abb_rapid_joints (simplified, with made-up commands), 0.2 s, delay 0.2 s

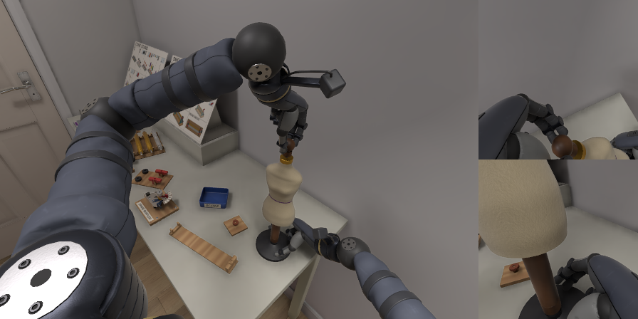R joints 54 -11 -81 41 116 -34 -17, 482 279 827, -50 56 -66, 69 72 8, 67, tips 16 6 124, 24 87 125, 6 88 125, -10 40 66, -21 39 59. L joints 91 66 -60 123 74 -98 58, 476 283 1169, 0 0 -100, -99 -13 0, 21, tips 15 -30 124, 24 -67 125, 6 -65 125, -10 -43 56, -22 -42 51. Torso joints 714. Base. Head 45 37. Camera 109 60 1440, 57 57 -60, 71 -71 0
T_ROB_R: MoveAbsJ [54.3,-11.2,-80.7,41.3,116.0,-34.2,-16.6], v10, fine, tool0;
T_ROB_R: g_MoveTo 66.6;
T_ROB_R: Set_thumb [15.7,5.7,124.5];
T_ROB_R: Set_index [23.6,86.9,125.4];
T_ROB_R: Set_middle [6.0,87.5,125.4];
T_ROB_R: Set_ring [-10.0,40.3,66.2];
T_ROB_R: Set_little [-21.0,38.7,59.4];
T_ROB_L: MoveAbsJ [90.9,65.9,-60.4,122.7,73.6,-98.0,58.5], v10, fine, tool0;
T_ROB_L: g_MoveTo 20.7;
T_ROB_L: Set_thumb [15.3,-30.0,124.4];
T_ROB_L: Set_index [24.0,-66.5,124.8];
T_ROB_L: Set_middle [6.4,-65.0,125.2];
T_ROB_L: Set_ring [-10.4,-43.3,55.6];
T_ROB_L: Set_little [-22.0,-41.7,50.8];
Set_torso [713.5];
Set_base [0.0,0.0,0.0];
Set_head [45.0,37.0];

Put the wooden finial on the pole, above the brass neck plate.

T_ROB_R: MoveAbsJ [53.5,-11.9,-80.1,39.6,116.2,-34.5,-18.9], v40, fine, tool0;
T_ROB_R: g_MoveTo 51.5;
T_ROB_R: Set_thumb [1.7,11.7,123.0];
T_ROB_R: Set_index [23.6,87.1,125.4];
T_ROB_R: Set_middle [6.0,86.5,125.4];
T_ROB_R: Set_ring [-10.1,40.6,65.9];
T_ROB_R: Set_little [-20.7,38.7,59.4];
T_ROB_L: MoveAbsJ [90.4,66.2,-60.6,122.7,73.2,-97.4,58.3], v20, fine, tool0;
T_ROB_L: g_MoveTo 5.7;
T_ROB_L: Set_thumb [15.7,-41.5,121.3];
T_ROB_L: Set_index [23.0,-62.4,123.8];
T_ROB_L: Set_middle [5.6,-58.1,122.3];
T_ROB_L: Set_ring [-10.7,-43.0,55.7];
T_ROB_L: Set_little [-21.5,-41.6,51.0];
